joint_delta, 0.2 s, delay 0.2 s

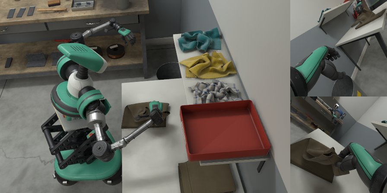R joints 128 111 -86 110 140 -81 -59, 409 -387 919, 16 29 -94, 43 84 34, 0, tips 14 36 125, 20 51 126, 4 51 126, -12 48 122, -28 49 110. L joints 109 67 -86 61 155 -79 -85, 622 356 854, 15 -47 -87, -26 83 -50, 57, tips 15 -11 124, 21 -83 125, 4 -83 125, -13 -84 122, -27 -85 109. Torso joints 84. Base. Camera -88 -1330 2241, 29 60 -74, 87 -49 -6

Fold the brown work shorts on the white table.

R507547419484518506402499t503522492i500487494m501493496r500499499l500500500 L499499500499500500499501t500500500i500500500m500499500r500500500 B500500500
